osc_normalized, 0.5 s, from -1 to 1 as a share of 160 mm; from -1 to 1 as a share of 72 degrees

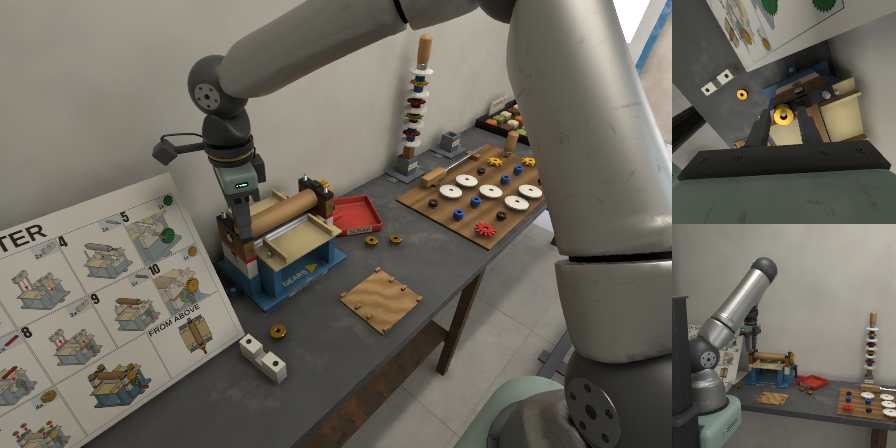R 568 44 177, 0 0 -100, 94 -33 0, 36. Base. Camera 111 284 569, 55 -56 -62, -70 -72 2

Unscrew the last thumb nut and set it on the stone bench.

[0.000, -0.001, -0.021, 0.000, -0.001, -0.484, 0.35, 0.000, 0.000, 0.000]
